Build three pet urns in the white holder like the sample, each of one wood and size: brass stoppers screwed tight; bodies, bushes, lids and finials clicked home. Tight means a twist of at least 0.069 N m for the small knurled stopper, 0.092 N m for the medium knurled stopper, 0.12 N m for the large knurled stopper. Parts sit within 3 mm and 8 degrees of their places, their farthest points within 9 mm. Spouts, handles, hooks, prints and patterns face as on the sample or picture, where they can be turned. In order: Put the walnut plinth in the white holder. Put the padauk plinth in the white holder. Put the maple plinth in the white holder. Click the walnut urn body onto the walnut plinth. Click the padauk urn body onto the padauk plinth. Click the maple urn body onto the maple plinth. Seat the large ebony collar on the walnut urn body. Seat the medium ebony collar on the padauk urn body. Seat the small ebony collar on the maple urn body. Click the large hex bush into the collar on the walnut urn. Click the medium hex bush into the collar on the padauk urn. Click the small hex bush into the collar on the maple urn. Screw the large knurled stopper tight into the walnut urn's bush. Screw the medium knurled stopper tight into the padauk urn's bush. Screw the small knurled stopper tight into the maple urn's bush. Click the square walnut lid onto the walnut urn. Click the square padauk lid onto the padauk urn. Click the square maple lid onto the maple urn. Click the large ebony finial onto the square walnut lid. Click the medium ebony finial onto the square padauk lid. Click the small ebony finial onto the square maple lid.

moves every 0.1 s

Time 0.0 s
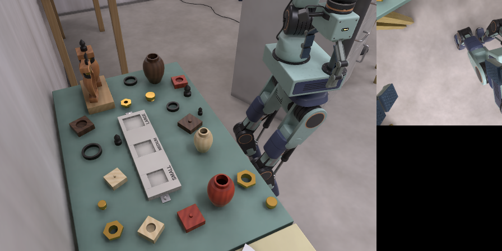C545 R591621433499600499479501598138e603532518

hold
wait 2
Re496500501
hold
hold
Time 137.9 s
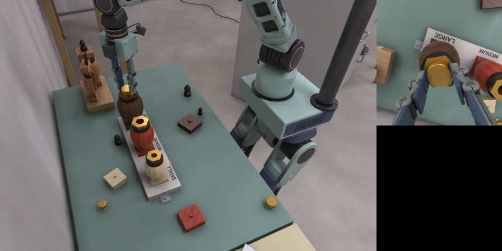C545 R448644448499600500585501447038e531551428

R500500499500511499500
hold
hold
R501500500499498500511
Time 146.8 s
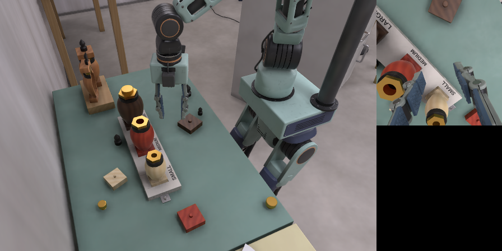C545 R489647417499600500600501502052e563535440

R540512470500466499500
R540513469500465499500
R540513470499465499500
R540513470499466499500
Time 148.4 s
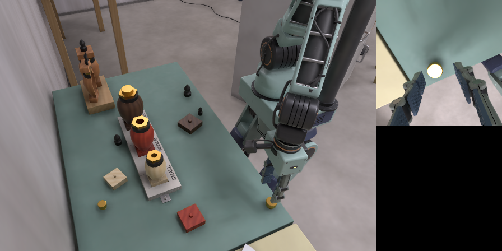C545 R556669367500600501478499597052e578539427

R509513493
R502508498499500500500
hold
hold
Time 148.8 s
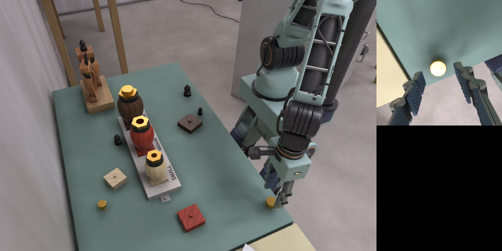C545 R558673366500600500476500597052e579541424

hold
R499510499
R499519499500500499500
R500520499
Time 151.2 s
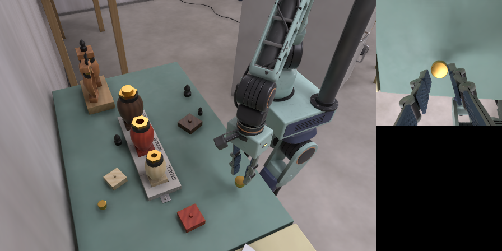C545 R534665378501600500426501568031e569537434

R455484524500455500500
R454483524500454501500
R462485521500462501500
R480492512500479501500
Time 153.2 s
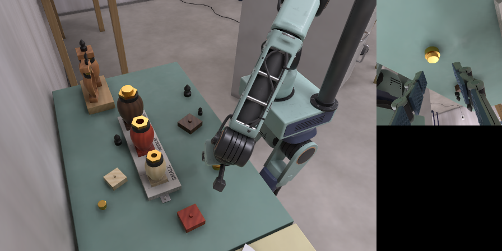C545 R520668393496582557400500493048e560553407

R502508504517495501500
R503508504517495502500
R503507504516494502500
R503508504516494502500e511528475
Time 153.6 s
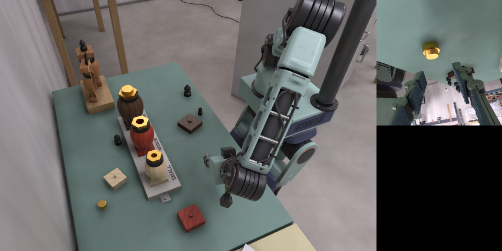C545 R521672395487562577401500483048e562564395

R503510505513495502500
R503510505510497502500
R502506504
hold
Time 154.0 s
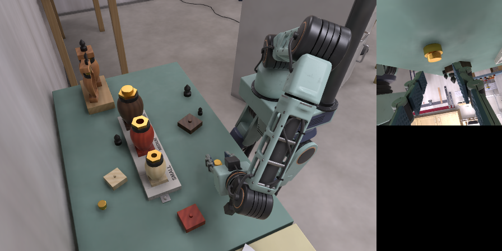C545 R522675397483552584402500480048e565573388

R500500500500500500500
hold
R500501500
R501509500
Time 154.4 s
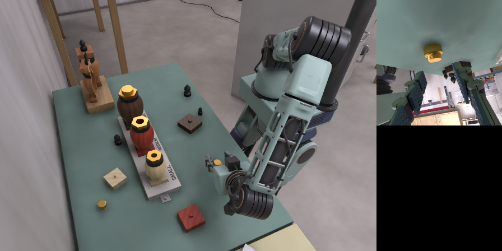C545 R522676397483552584402500480048e565573388

R501517500
R501519499500499500500
R500515500
R500508500
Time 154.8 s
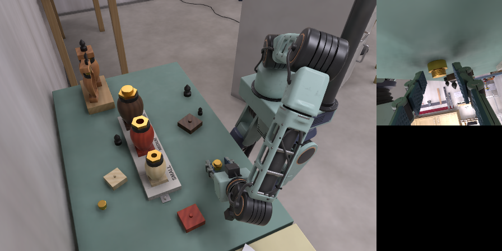C545 R522683397482552584402500479048e564578385

hold
hold
R500500500500500500468
hold
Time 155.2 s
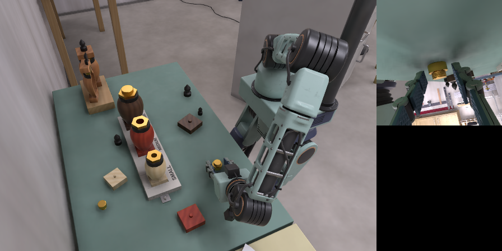C545 R522683397482552584402500479045e564578385

hold
hold
hold
hold
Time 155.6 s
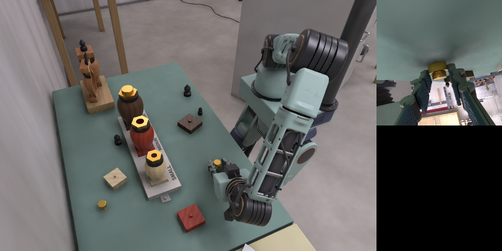C545 R522683397482552584402500479030e564578385

hold
hold
R500492500499500500500
R500485500498500500500
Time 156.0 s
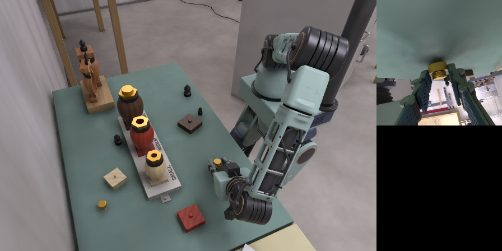C545 R522681397482553583402500479030e564577385

R500486500492499499500
R500491501486497497500
R499494501484496496500
R499496501483496496500
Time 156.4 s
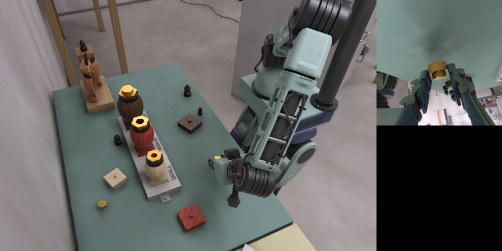C545 R522677397481569570403500474030e565564395

R499497500483496495500
R499497501483496495500
R499498501483497495500
R499498501484497495500
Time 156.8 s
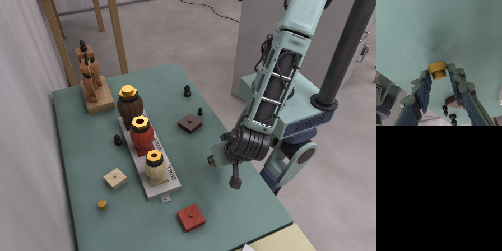C545 R522677398484586548405500469030e563550410

R499498502484496495500
R499499503484496494500
R499500503483496493500
R499500502484496493500
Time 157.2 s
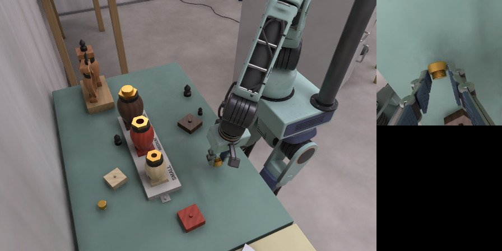C545 R521676399490596525407500463030e560542425

R499500502484497494500
R499500502484497494500
R499500502484496493500
R499500502484496492500
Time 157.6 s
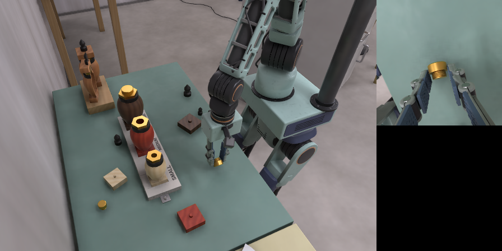C545 R521677400500600501409500458030e558537437

R499500502484496492500
R499500501484496492500
R499500501484496492500
R499500502484496492500
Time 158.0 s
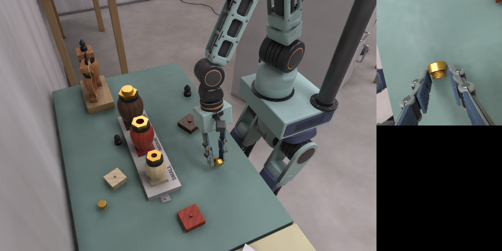C545 R521677401511598481411501454030e552536445

R499500502484496492500
R498500502484496492500
R498501503486496493500
R497501505488497494500
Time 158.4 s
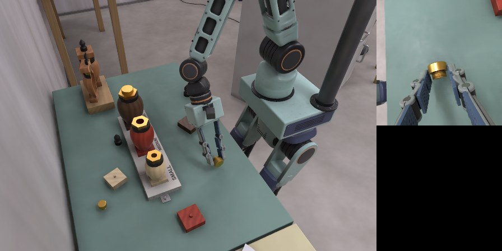C545 R520677402525588459415500448030e542539450

R498500504493498496500
R499500501497499499500
hold
R501500500
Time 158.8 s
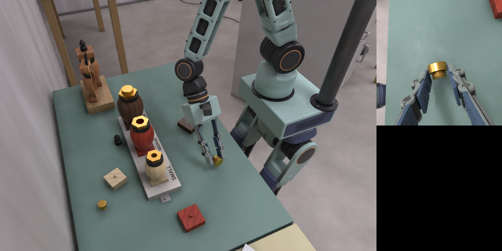C545 R520677403528585456415500447030e538540451

R500501500
R500507500
R500513500e489506493
R500513500e489506493
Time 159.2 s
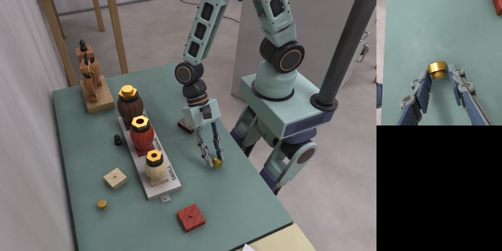C545 R520681403528585456415500447030e535542450

R500510500501500500515
hold
hold
R500500500
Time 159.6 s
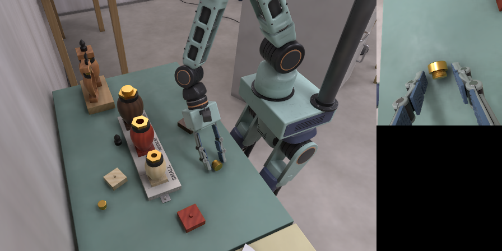C545 R520683403528586456415500447045e533543448

hold
hold
hold
R500491500
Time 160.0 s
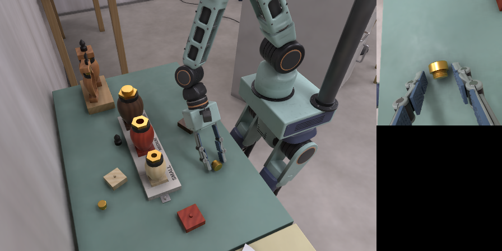C545 R520683403528586457415500447045e533543448

R500482500500500500503
R502479498501500501500
R503483495504500503500
R504489495509500505500
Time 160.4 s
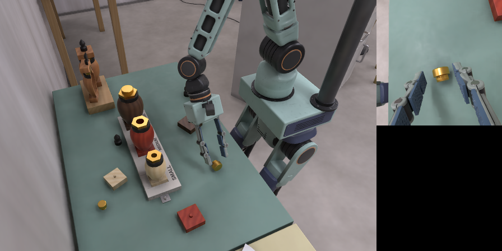C545 R520675402525587459415500447048e543538450

R503496497514500507500
R502499498515500508500
R501499498515500509500
R501499499515500509500
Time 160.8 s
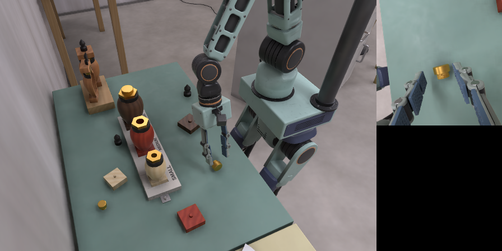C545 R521674401512597481415500447048e553536448

R501500499516500509500
R501500499516500509500
R501500498515500509500
R501500499515501509500
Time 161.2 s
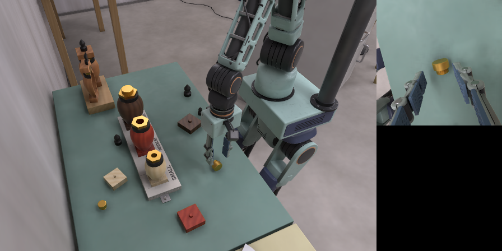C545 R522673400499600503415500447048e558536442

R500500499515501510500
R500499499515500510500
R501499498515500509500
R501499498515500509500
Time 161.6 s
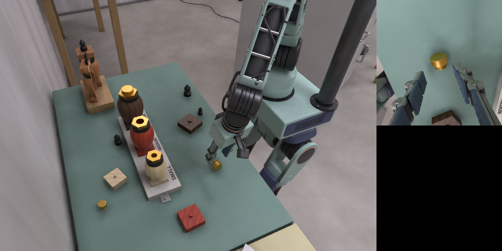C545 R522673399485596525415500447048e560538432

R501500499515500509500
R501500499515500509500
R501499498515500509500
R501499497515500510500
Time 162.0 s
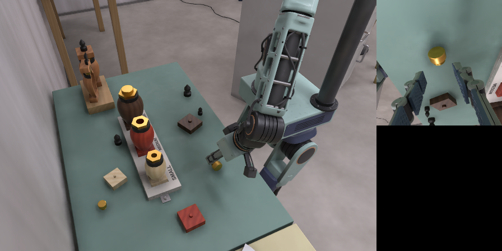C545 R522673398474587543415500447048e562544419

R502499497515500510500e512520466
R503499497514500508500
R503499496512500507500
R502500497507500504500
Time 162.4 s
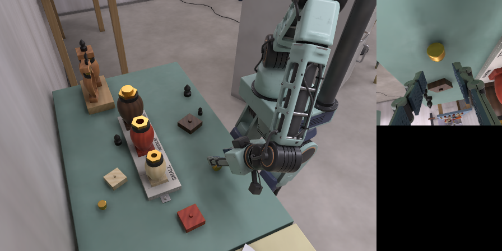C545 R523672396463571560415500447048e567552406

hold
hold
hold
R499507498
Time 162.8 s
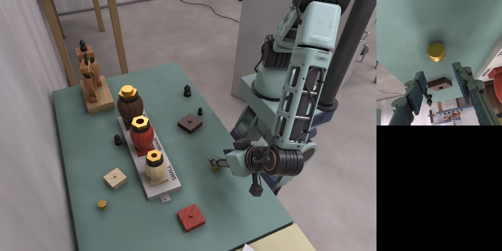C545 R524672396462570560415500447048e567554405

R499514496499501500500
R499519496
R500520499
R500517500
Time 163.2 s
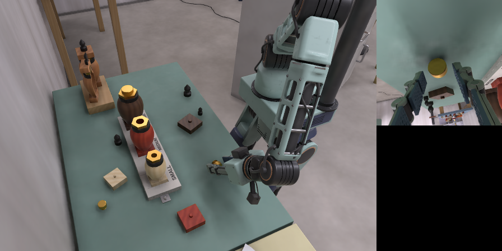C545 R523681395463571560415500448048e566558400

R500512500
hold
R500501500
R500500500500500500468
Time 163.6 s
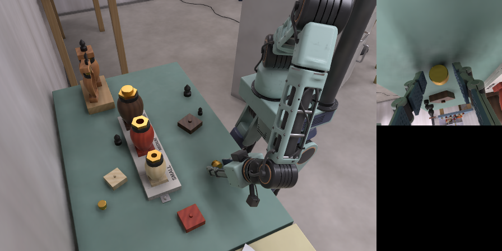C545 R523683395463571560415500448048e566560398

hold
hold
hold
hold
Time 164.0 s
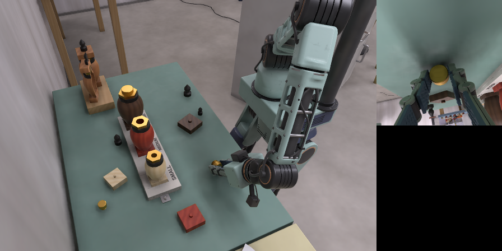C545 R523683395463571560415500448031e566560398

hold
hold
hold
R500492500500500499500
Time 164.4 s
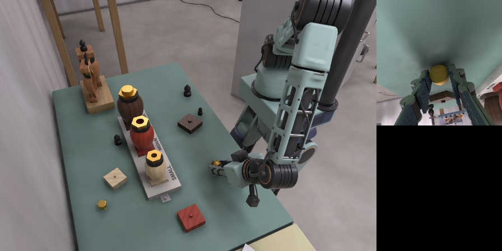C545 R523683395463571560415500448030e566560398

R500485500498500499500
R500486501493500496500
R500490501488500493500
R499493501486500491500
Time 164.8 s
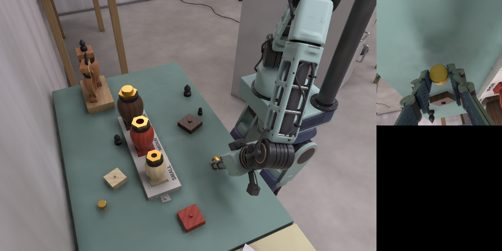C545 R523677395469580550415500448030e564552407

R499495501485500491500
R500497501485501491500
R500498502485501490500
R499499502485500491500
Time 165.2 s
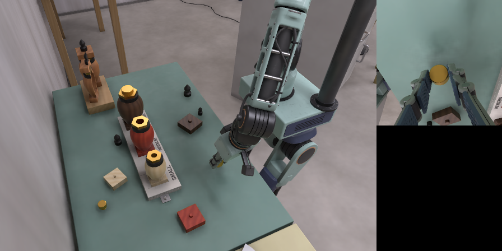C545 R523676396482593531415500448030e560543422

R499499502485500491500
R499499503485500491500
R499499503485500491500
R499500503485500490500
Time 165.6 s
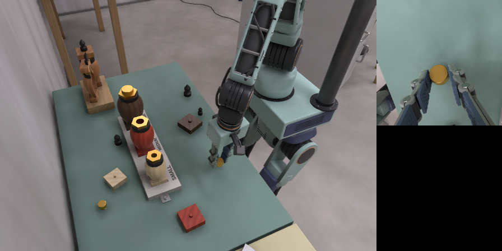C545 R523676397493599511415500448030e557538435

R499500502485500490500
R499500502485500491500
R499500502484500491500
R499501502484499491500
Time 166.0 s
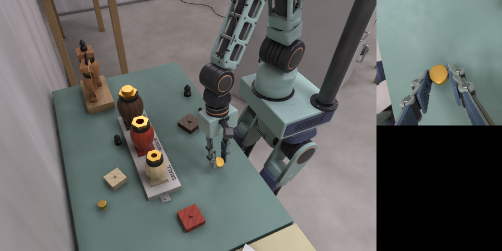C545 R522676398509599486415500448030e553536444

R498501502484499491500
R498500502485500491500
R498500502485500491500
R498500502484500491500
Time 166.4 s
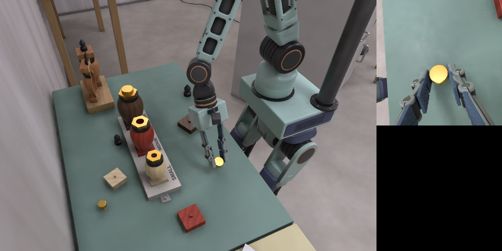C545 R521677399522591465415500448030e545538450

R498500502484500491500
R498500502484499491500
R497500503485499492500
R496501505486500493500e470515512
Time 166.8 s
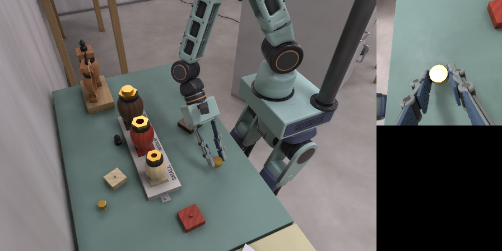C545 R520677401534577446415500447030e531543456

R497502506489500494500
R499501504494500496500
hold
hold
